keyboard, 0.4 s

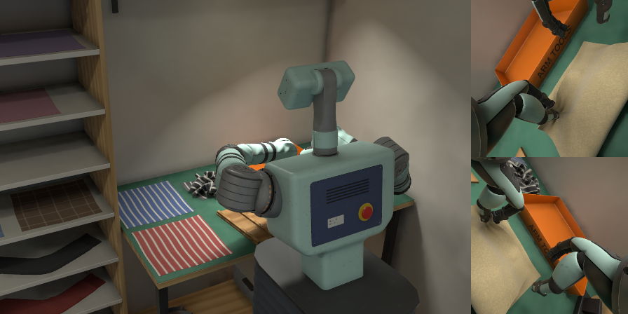R 293 934 1788, 9 99 -6, -68 11 73, 51, tips 12 7 104, 18 71 105, 4 71 105. L 181 978 1702, 6 97 -24, 28 -25 -93, 0, tips 12 -33 105, 19 -41 105, 4 -37 105. Base. Camera 1013, 1 44 90, 100 -2 0

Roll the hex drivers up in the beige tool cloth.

L> d4 r15 s5 i3 e1
